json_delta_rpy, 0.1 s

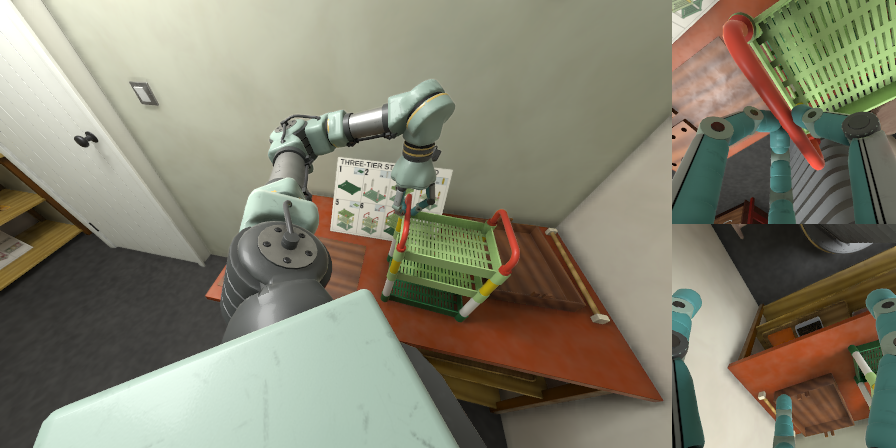R 429 -140 322, 0 0 -100, 0 100 0, 142, tips 0 -82 147, 71 41 147, -71 41 147. L 381 397 320, 6 -5 -100, 78 -62 8, 7, tips 0 16 145, 7 -8 142, -5 -7 142. Base. Head 67 46. Camera 56 76 702, 27 65 -71, 92 -38 0

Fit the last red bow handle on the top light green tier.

{"right": {"position": {"x": -0.1, "y": -0.5, "z": 0.0}}, "left": {"position": {"x": -0.3, "y": -0.4, "z": -1.5}, "grip": 0.18}}
